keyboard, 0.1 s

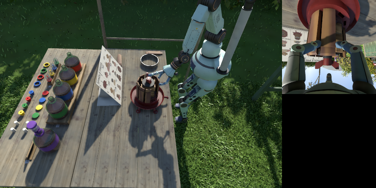R 150 954 859, -63 75 -20, -6 -31 -95, 98, tips 0 -31 146, 22 15 147, -98 57 127. Base. Camera 1165, 2 79 61, 100 -3 0

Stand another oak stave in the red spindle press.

> x15
